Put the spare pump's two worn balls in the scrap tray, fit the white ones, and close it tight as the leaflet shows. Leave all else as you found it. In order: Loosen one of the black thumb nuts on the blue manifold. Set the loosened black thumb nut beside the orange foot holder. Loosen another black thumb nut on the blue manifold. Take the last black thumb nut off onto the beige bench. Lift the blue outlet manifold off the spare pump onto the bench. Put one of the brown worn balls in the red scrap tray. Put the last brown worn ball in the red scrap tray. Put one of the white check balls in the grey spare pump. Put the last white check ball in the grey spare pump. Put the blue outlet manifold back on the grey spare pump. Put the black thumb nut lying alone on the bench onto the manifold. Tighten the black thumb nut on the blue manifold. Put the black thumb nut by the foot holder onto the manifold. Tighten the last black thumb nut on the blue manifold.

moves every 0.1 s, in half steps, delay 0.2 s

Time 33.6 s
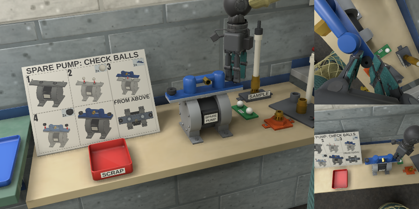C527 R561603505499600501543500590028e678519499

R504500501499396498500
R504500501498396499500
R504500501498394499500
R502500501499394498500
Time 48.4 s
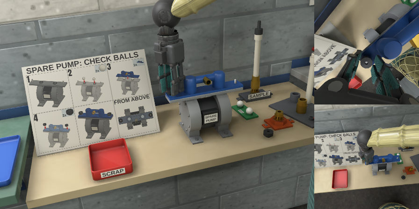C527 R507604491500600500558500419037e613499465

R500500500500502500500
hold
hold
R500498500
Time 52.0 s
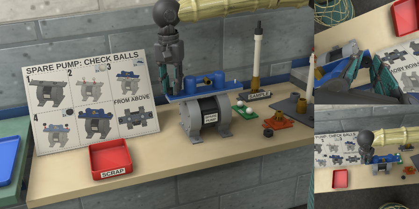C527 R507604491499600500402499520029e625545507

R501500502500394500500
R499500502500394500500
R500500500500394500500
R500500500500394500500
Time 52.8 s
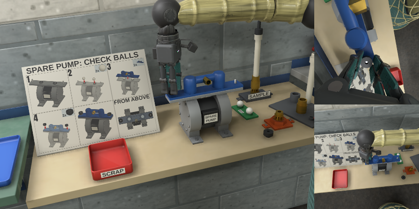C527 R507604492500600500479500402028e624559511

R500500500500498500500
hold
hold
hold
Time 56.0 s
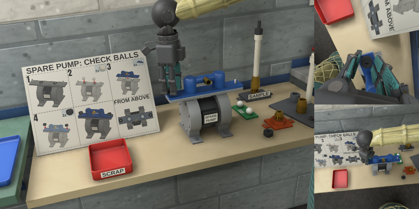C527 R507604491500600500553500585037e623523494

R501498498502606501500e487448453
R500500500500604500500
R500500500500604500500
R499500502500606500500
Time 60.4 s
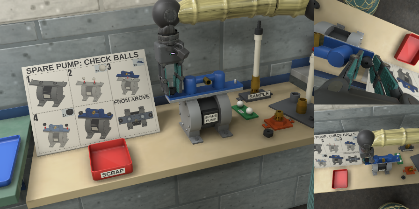C527 R507604491500600500412500452028e625553510

R500498500500394500500
R500498500500396500500
R500498500500426500500
R498498499500468500500
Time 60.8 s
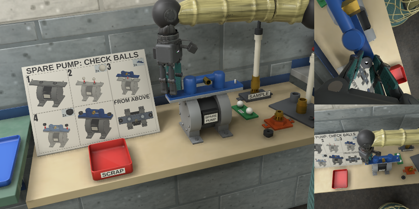C527 R507604492500600500473500404028e624559511

hold
hold
R498498499500502500510
R500498500500502500508
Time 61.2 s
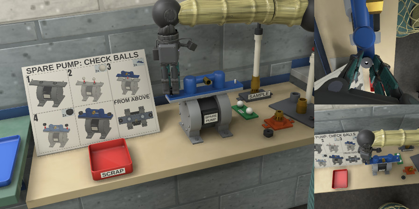C527 R507604492500600500487500401028e624560512

hold
R501500498500500500500
R499500498500512500500
R498500499500552500500
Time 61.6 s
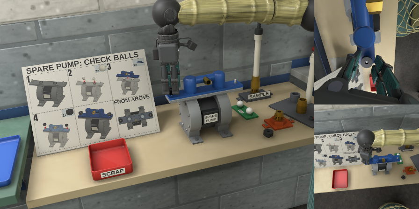C527 R507603492500600500487500401039e624560512

R500500500500590500500
R500498500500604500500
R499498498501606498500
R499500498501606498500
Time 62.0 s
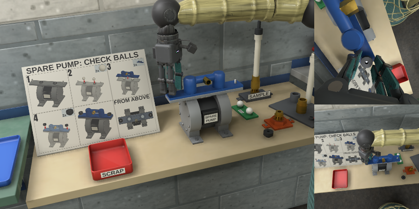C527 R507603492500600500436500423037e624556510

R499500498500606500500
R502498501500606500500
R502498501500604500500
R500500500502604501500
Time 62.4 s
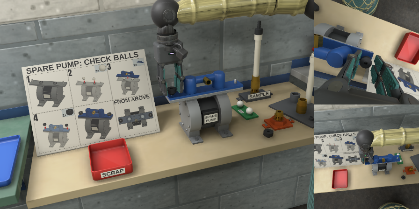C527 R507604491500600500400500493037e625548508

R500500500502606501500
R500498500500606500500
R500498500500606500500
R500500500500606500500
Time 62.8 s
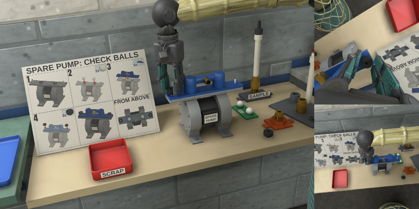C527 R507603491500600500425500566037e625540504

R500500500500604500500
R500498500500604500500
R500498500502606501500
R500500500502606501500
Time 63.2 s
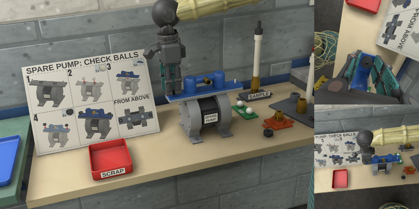C527 R507603491500600500495500600037e625531500

R500498500500606500500
R500498500500606500500
R502500501500604500500
R502500501500604500500
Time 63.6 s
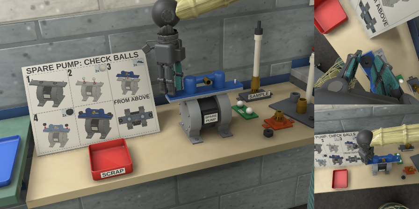C527 R506603491500600500569500573037e623521493

R500498500502606501500
R498498499502606499500e479448445
R501498498501606498500
R500500500500604500500
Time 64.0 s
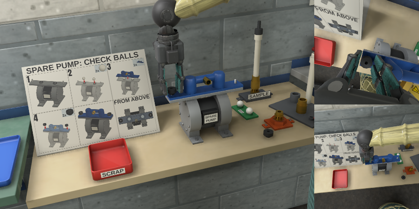C527 R507603491500600500600500502037e620511483

R501500502502604501500
R502498501502606501500e472456433
R501498498500592500500
R500498500500552500500
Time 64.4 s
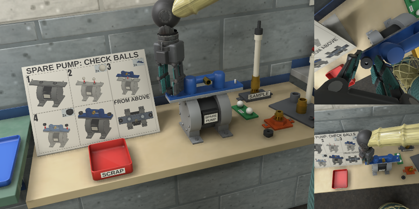C527 R507603491500600500571500430037e615502470

R499500502500516500500
R500500500
hold
hold
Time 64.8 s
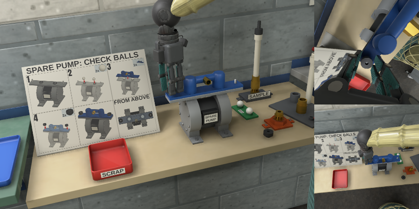C527 R507603491500600500552500415037e613499466

R500500500500500500482
hold
hold
hold
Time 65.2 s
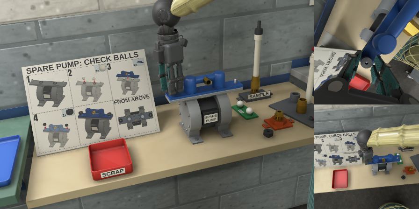C527 R507603491500600500553500415029e613499466

R500500500500498500500
R500500500500468500500
R500500500500426500500
R500500500500400500500
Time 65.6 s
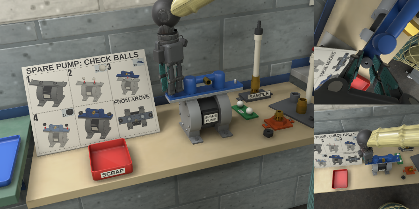C527 R507603491500600500560500420028e614500468

R500500500498394501500e528540561
R502500501498394501500
R502500501498394501500
R502500501498394499500
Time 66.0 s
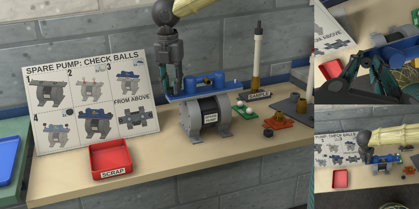C527 R507603491500600501599500485028e619508480

R502500499498394499500
R502500499498394499500
R502500499498394499500
R502500499498394499500
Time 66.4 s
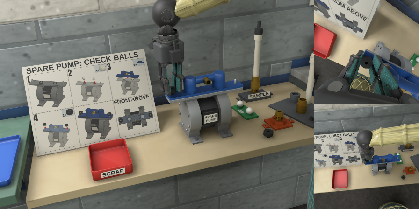C527 R506603492500600501579500561028e623519491

R502500499498394499500
R502500499498396499500
R504498499498396499500
R504498501498394499500e504542526
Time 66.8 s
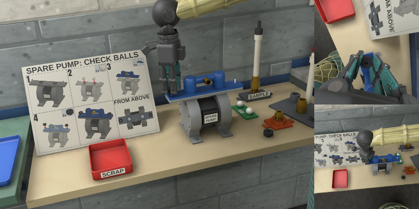C527 R506603491499600501512499599028e625530499

R504498501498394499500
R502498501498394499500
R502498501499394498500
R502498501500394500500
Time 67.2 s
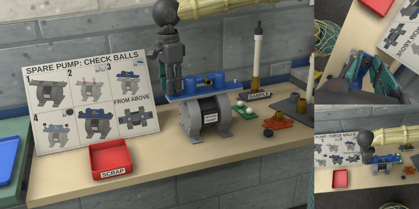C527 R507603491499600500437500578028e625539504

R502498501500396500500
R502498501498396499500
R502498501500394500500
R502498501500394500500
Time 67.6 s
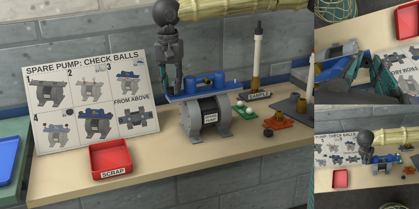C527 R507603491500600500400500510028e625548508

R500498500500394500500
R500498500500394500500
R500498500500394500500
R500498500500394500500
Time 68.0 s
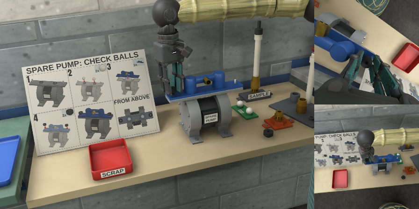C527 R507603491500600500424500435028e624555510

R500498500500396500500
R500498500500426500500
R500498500500468500500
hold
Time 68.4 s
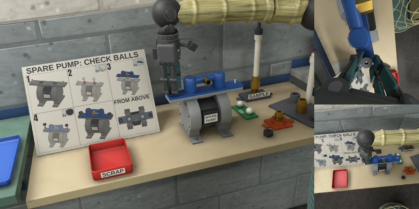C527 R507603492500600500484500401028e624560511

hold
R500498500500500500510
R500498500500500500509
hold
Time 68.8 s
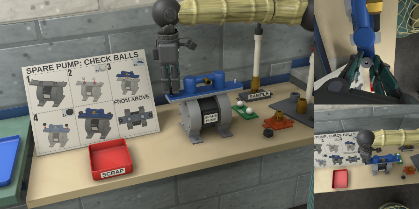C527 R507603492500600500487500401032e624560511

hold
R498500499500514500500
R499500498500554500500
R499500498500590500500
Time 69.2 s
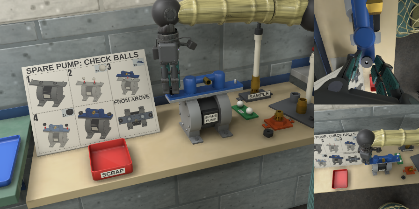C527 R507603492500600500483500401037e624560511

R501498498500604500500
R500498500500604500500
R500500500500604500500
R499500498500606500500
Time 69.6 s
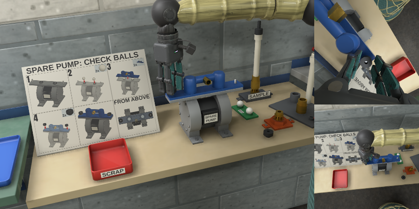C527 R507603491500600500422500438037e624554510

R500500500500606500500
R500498500500606500500e503472490
R500498500500606500500
R500500500500604500500
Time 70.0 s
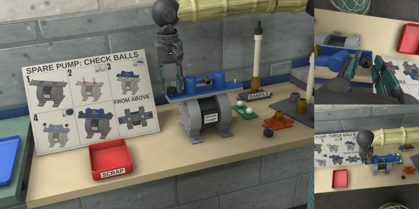C527 R507603491500600500401500513037e625547507

R500500500500604500500
R500500500500606500500
R500498500501606498500
R500498500500606500500
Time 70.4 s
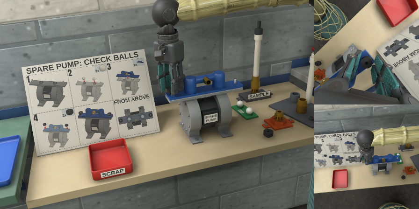C527 R507603491500600500440500580037e625539504

R500498500502606501500
R502500501500606500500
R500500500500604500500
R500500500500604500500
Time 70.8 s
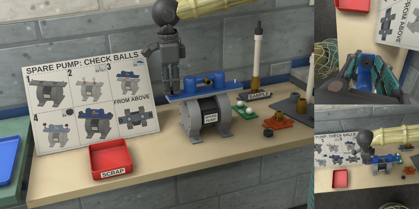C527 R507603491500600500516500599037e625530499

R501498498502606499500
R501498498502606499500
R500498500500604500500e489450456
R501500502500604500500
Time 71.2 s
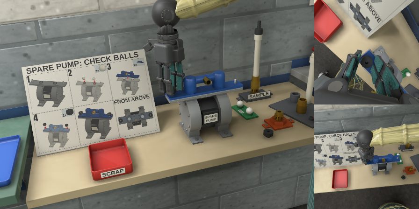C527 R507603491500600500582500558037e623520491

R502500501502606501500
R500498500502606501500
R500498500500606500500
R500500500500604500500
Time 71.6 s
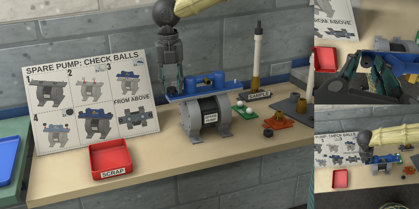C527 R507603491500600500598500482037e620509481

R500500500502604501500
R500498500502592499500e472462439
R500498500500552500500
R500500500500516500500
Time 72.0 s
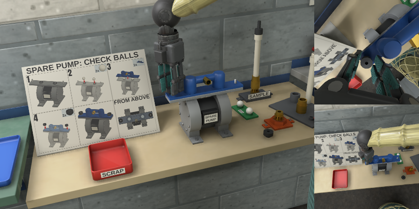C527 R507603491500600500559500419037e615501468

hold
hold
hold
R500500500500500500481
